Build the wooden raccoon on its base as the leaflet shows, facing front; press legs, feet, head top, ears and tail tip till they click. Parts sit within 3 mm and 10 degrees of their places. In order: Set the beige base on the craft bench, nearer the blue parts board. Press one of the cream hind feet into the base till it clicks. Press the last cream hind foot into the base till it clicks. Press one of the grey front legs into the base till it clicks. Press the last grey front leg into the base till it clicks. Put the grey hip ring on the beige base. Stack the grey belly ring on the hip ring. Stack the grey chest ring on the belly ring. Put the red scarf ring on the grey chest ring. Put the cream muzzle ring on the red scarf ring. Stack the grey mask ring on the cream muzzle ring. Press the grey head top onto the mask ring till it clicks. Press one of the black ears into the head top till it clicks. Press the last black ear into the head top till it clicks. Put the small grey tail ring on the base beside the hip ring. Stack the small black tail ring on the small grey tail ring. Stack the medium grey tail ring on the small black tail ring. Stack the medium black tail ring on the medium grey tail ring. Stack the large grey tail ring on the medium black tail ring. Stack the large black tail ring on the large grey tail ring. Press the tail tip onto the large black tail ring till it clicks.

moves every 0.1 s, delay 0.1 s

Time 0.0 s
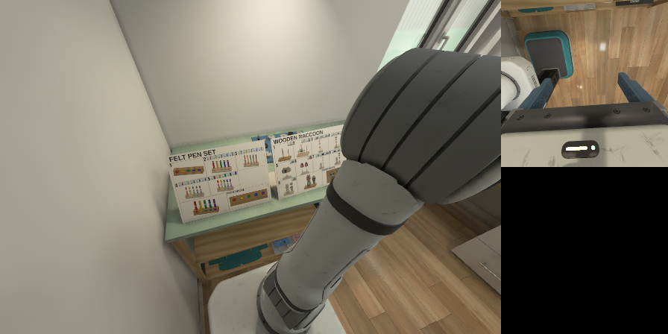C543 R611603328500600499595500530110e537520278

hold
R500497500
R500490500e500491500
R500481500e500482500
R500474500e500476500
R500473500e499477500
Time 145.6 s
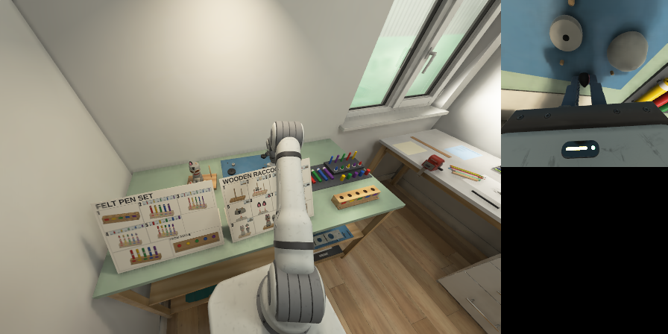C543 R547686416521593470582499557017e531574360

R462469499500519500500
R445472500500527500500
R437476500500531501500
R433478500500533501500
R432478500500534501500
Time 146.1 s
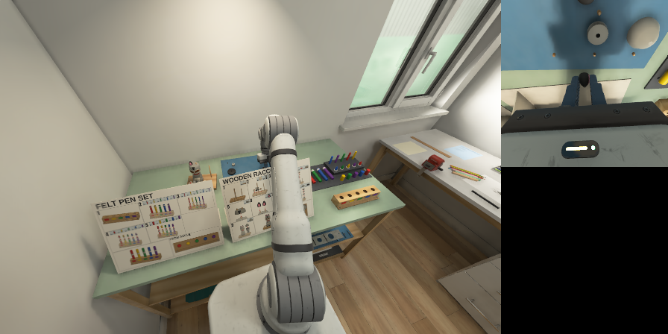C543 R528673417511593466596499526017e524570358

R431478500499535501500
R431478500500535501500
R432478500500534501500
R432478500500534501500
R432478500500534501500
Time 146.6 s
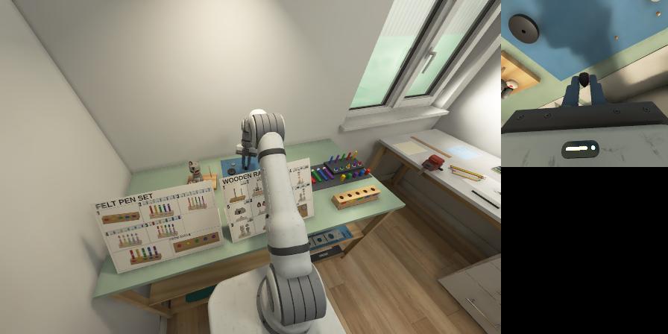C543 R491662417488593467593499463017e511566354

R432478501500534501500
R432478500500534501500
R433478500500534501500
R434479500501534500500
R434479501501534500500
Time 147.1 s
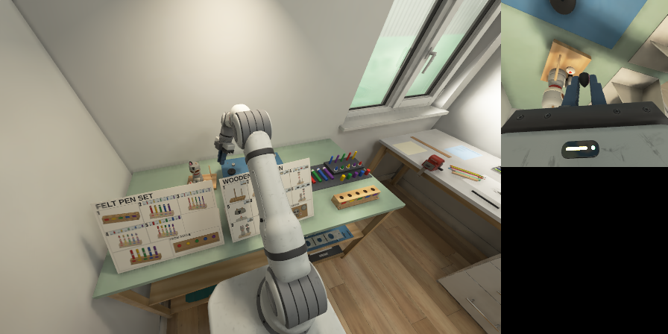C543 R457651417471594479557499418017e500561347

R435481501500532501500
R441486500500529501500
R459500500500521500500
R479512500501511500500
R494514501500504500500
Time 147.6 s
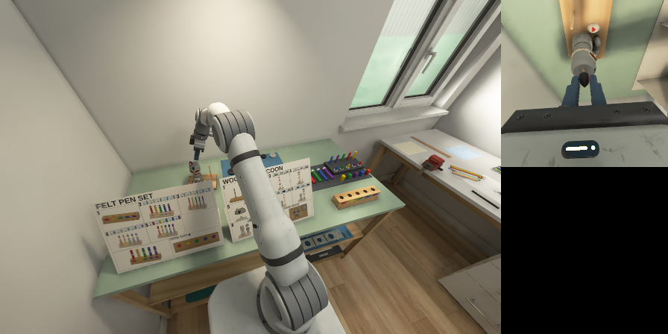C543 R430646418466594495514500401017e490560343

hold
R500500500
hold
hold
hold
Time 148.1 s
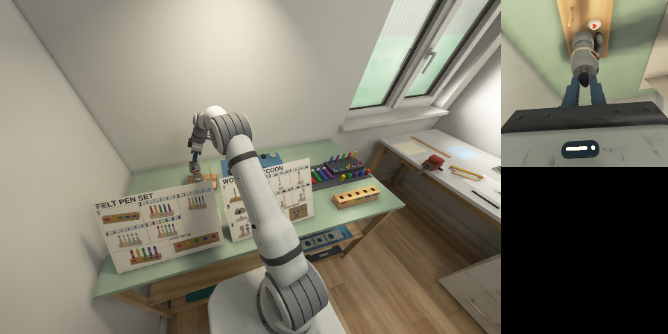C543 R429648418465594496512500401017e489561343

R500500499
R500502499
R500504499
R500506499
R500506499
R499506499
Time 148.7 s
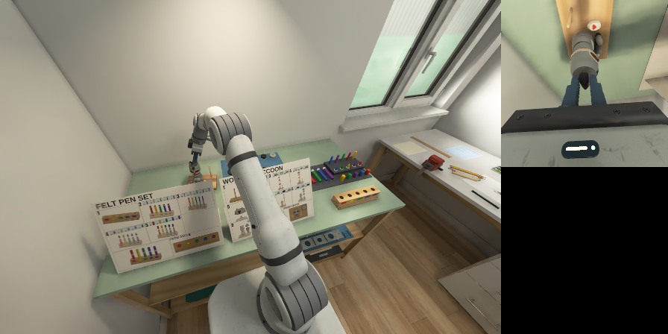C543 R429650418466594495512500401017e489562343

R500506500
R500504500
hold
hold
hold
R500500500
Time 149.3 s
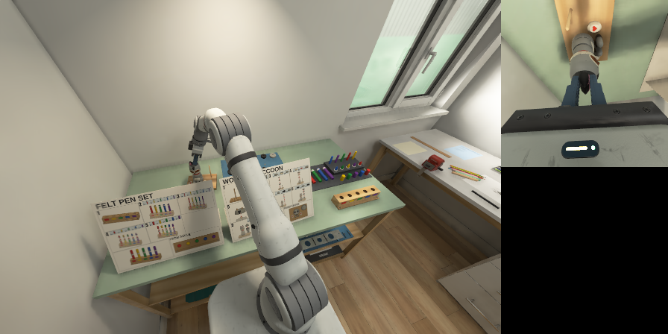C543 R429652418465594496512500401017e489562344

R500501500
R500502500
R500502500500500501510
R500501500500500501508
hold
hold
